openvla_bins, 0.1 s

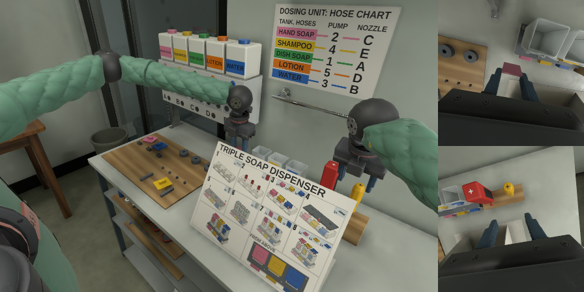R 349 90 640, 22 68 70, 73 36 -58, 57. L 77 13 954, 4 83 56, 74 35 -58, 39. Base. Camera 669, 0 -85 -52

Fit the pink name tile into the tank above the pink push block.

128 128 128 128 128 128 133 141 129 125 128 128 128 67 128 128 128
